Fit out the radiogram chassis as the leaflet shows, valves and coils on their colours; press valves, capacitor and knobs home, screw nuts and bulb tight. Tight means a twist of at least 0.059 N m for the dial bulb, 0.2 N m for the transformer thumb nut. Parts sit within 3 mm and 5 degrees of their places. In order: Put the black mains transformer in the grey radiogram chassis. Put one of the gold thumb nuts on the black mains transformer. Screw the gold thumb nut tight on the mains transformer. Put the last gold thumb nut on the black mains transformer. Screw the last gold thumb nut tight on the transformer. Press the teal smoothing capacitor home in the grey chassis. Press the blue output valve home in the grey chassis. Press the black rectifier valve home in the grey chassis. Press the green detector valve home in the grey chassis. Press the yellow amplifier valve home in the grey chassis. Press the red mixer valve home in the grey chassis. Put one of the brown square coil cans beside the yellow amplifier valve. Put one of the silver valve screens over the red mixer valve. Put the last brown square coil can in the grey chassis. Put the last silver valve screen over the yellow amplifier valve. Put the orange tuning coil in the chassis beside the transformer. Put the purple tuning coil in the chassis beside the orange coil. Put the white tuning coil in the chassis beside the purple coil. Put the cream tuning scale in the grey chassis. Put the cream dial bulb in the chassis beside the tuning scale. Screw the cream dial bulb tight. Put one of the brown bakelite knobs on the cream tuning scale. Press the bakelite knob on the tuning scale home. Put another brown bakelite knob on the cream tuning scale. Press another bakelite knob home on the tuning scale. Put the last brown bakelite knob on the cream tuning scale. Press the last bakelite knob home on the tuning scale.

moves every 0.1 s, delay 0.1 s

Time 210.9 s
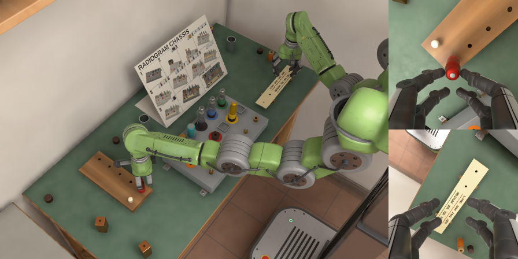C554 R596795543500600500400500504042t518471646i518529647m482529646r482471647e637755481 L458807419500600500485500599023t518518646i518479646m482488646r482512646e531733398

Lt500480491i500529487m500526485r500474485
Lt500499500i500502500m500502500r500498500
Lt500487495i500520492m500516493r500484493
Lt500474486i500537479m500532479r500468479
L502495499t500467480i500545470m500539468r500461468
L503476500
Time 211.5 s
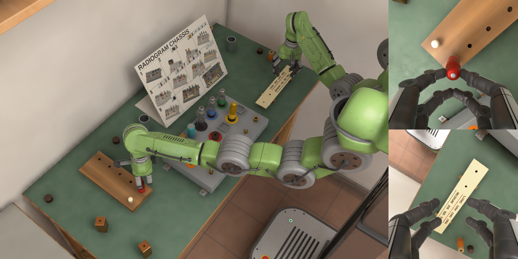C554 R596795543500600500400500504042t518471646i518529647m482529646r482471647e637755481 L458807419500600500485500599016t518515645i518483645m482495644r482505644e531733398

L505455502i500544470m500539469r500461469
L514445507t500468481r500461469
L525449513
L536460520
L544471525
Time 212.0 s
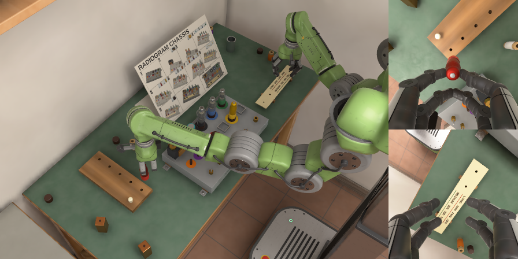C554 R596795543501600500400501504042t518471646i518529647m482529646r482471647e637755481 L464786423499600500485499599016t518515645i518483645m482496643r482505644e537729398

L550481528
L551485530
L550488531
L549489533
L547489535
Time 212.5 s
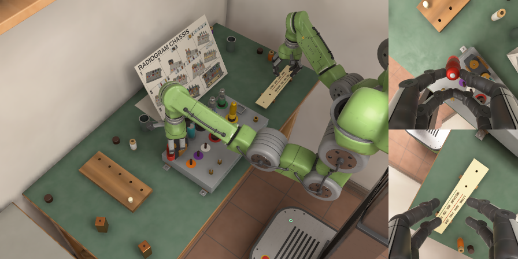C554 R596795543500600500400500504042t518471646i518529647m482529646r482471647e637755481 L491776440499600500485500599016t518515645i518483645m482496643r482505644e556730401

L546489536
L545489538
L544490539
L543492539
L542496538
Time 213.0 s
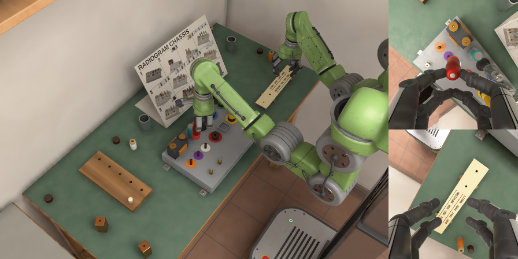C554 R596795543500600500400500504042t518471646i518529647m482529646r482471647e637755481 L513772460500600500485500599016t518515645i518483645m482496643r482505644e565729407

L538507535
L533520530
L523530520e507516507
L513532511
L506527503
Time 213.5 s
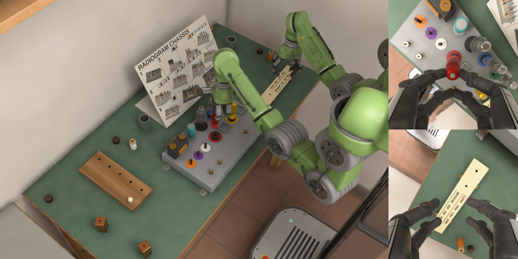C554 R597795543500600500400500504042t518471646i518529647m482529646r482471647e637756481 L527782474500600499485501599016t518515645i518483645m482496643r482505644e570735412

L502518500
L500509499
hold
hold
hold
hold
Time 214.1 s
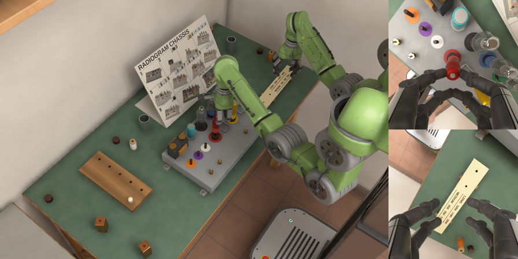C554 R597795543500600500400500504042t518471646i518529647m482529646r482471647e637756481 L527787475500600500485500599016t518515645i518483645m482496643r482505644e570738412

Li500545469
L500500497
hold
L500499498
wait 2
L501502498
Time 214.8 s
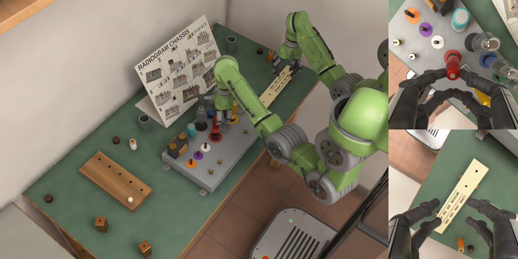C554 R596795543500600500400500504042t518471646i518529647m482529646r482471647e637756481 L527787474500600500485500599016t518515645i518483645m482496643r482505644e570738412

L502504498499501501500
L502507498
L502508499
L501507499
L500505498
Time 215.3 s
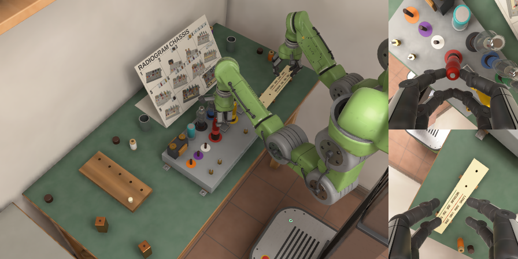C554 R597795543500600500400500504042t518471646i518529647m482529646r482471647e637756481 L527790474499600499486501599016t518515645i518483645m482496643r482505644e571739412

L500504498
L501504499
L501505499500500500500
L501506499
hold
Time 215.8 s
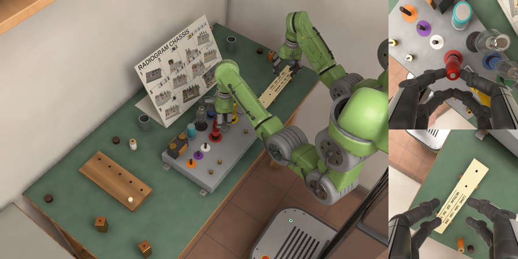C554 R597795543500600500400500504042t518471646i518529647m482529646r482471647e637756481 L527792474499600499486501599016t518515645i518483645m482496643r482505644e571740412

hold
L500504498
hold
hold
L501506498
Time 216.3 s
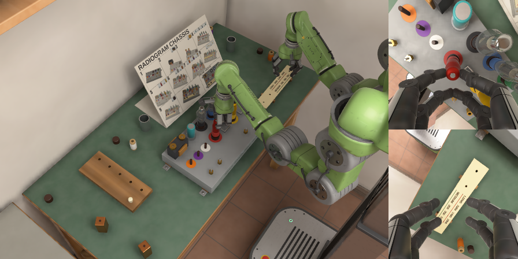C554 R596795543500600500400500504042t518471646i518529647m482529646r482471647e637756481 L527793474499600499486501599016t518515645i518483645m482496643r482505644e571741412

L501511498
L501514498
L501516498
hold
hold
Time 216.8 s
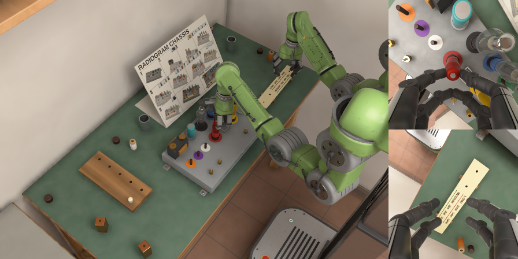C554 R597795543500600500400500504042t518471646i518529647m482529646r482471647e637756481 L527795474498600499486500599016t518514644i518482645m482496643r482505644e571742412

L500507497
L500503497
L500500498
L500498498
L501498498
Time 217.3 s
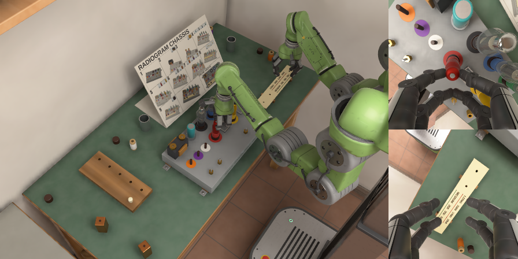C554 R596795543500600500400500504042t518471646i518529647m482529646r482471647e637756481 L527794474499600499486501599016t518514644i518483645m482496643r482505644e571742412

L501498498
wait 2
Lt500475487i500536480m500531478r500468478
L500499499t500491496i500514495m500512494r500488494
Lt500501500i500500501m500500501r500500501
Lt500501500i500499500m500499500r500501500
L500498498t500501499i500499499m500499499r500501499
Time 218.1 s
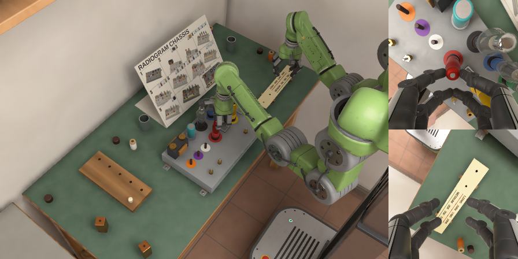C554 R597795543500600500400500504042t518471646i518529647m482529646r482471647e637756481 L527794474500600499486501599018t518516645i518482646m482494644r482506645e571741412

L500495498t500501499i500499499m500499499r500501499
L500477498t500505500i500495500m500493500r500507500
L498458495500499500500t500513502i500488501m500481502r500519502
L493452486500498500500t500513502i500488501m500479502r500520502
L487460474499497500500t500508501i500493501m500484502r500516502
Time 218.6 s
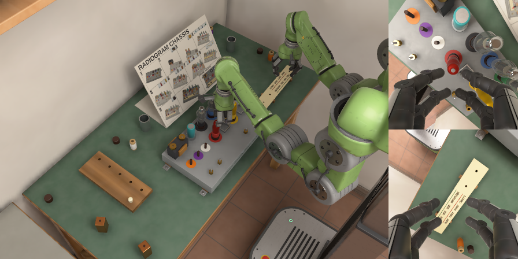C554 R596795543500600500400500504042t518471646i518529647m482529646r482471647e637756481 L526783473499600499485501599037t518527646i518473646m482481645r482519646e570735411

L481477463499495499500t500502501
L476494456500494499500t500499500
L473507451500493499500t500499500m500498500
L471512450500493500500e497512479
L472514449499492500500
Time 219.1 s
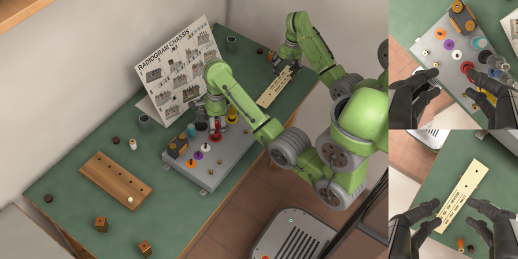C554 R596795543500600500400500504042t518471646i518529647m482529646r482471647e637756481 L516777453500600500476500597046t518530647i518468647m482470647r482530647e570734401

L472515449499492500500
L472514449499493501500
L472514449499493501500
L472514449500493500500
L472514450500493500500t500501500
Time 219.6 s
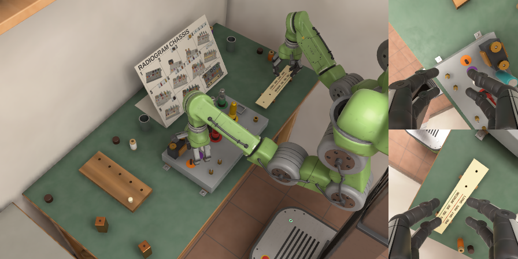C554 R596795543500600500400500504042t518471646i518529647m482529646r482471647e637756481 L501784427500600499463501593046t518530647i518468647m482469647r482530647e567739392

L472514450499493501500
L472514450499492501500
L472514450500492501500
L472514450500493501500
L472514449499493501500
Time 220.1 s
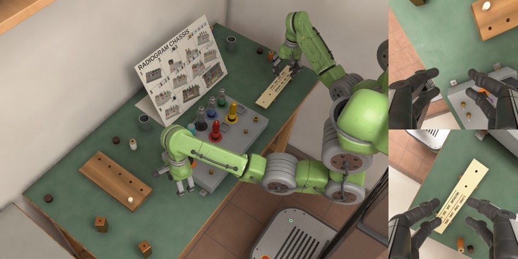C554 R596795543500600500400500504042t518471646i518529647m482529646r482471647e637756481 L487792402500600500451500587047t518531647i518468647m482469647r482530647e560741386

L472514450499493501500
L472513450500493501500
L473513451500493501500
L474513454500493501500
L477513459499494501500
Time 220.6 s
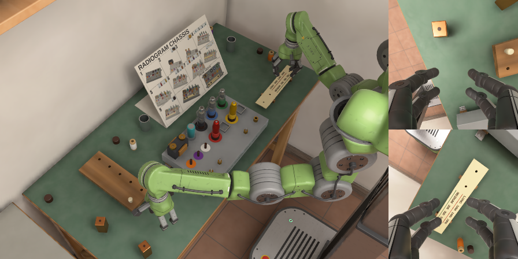C554 R596795543500600500400500504042t518471646i518529647m482529646r482471647e637756481 L473799376501600500441500581047t518531647i518468647m482469647r482530647e548741378

L482517468499495501500
L488521478
L494520488500498501500
L498515496
L501508500
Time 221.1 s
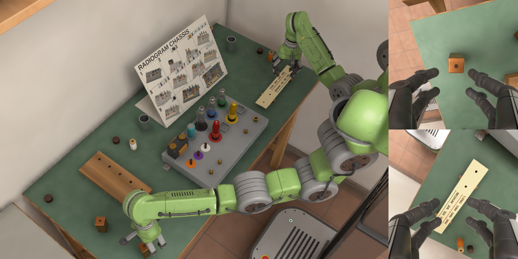C554 R596795542500600500400500504042t518471646i518529647m482529646r482471647e637756481 L466809363501600500436500576047t518531647i518468647m482469647r482530647e542742373

hold
L501499500
hold
L500500500
L499505503
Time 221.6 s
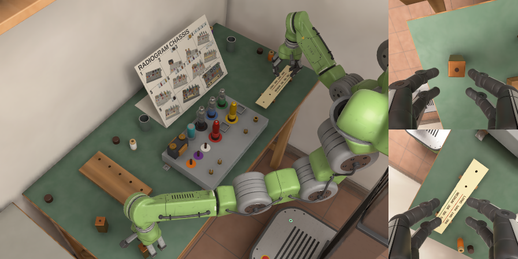C554 R596795543500600500400500504042t518471646i518529647m482529646r482471647e637756481 L466810363500600500436500576047t518531647i518468647m482469647r482530647e542743373

L498511504500499501500
L499514503
L500512501
L501507501
hold
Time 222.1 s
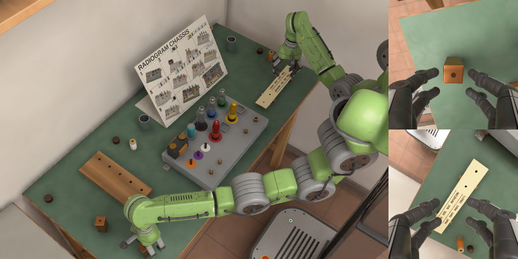C554 R596795543500600500400500504042t518471646i518529647m482529646r482471647e637756481 L465816364500600500435500576047t518531647i518468647m482469647r482530647e541744374

hold
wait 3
L502498501
hold
hold
hold
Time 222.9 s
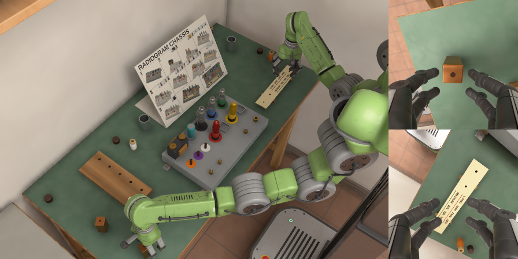C554 R596795543500600500400500504042t518471646i518529647m482529646r482471647e637756481 L465816365499600500435500576047t518531647i518468647m482469647r482530647e542744374

L501500499t500497500i500503500m500503500r500497500
Lt500491500i500508500m500508500r500491500
L501499499t500488500i500512500m500512500r500488500
Lt500497500i500502500m500502500r500498500
Lt500490497i500515496m500515496r500485495
Lt500477490i500533485m500531485r500468484
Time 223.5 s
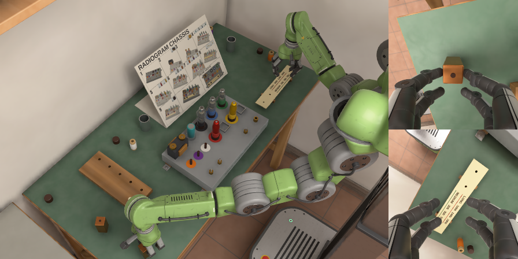C554 R596795543500600500400500504042t518471646i518529647m482529646r482471647e637756481 L465816364500600500435500576031t518523647i518476647m482477646r482522647e541744374

Lt500466482i500546472m500544473r500456472
Lm500531480r500470480
Lt500469484i500543475m500525485r500476485
Lt500472487i500540478m500522488r500479488
Lt500474488i500538480m500520489r500480490
Lt500475489i500536482m500518490r500482490
Lt500476490i500534484m500517491r500484491
L501495500t500478491i500533485m500515492r500485492
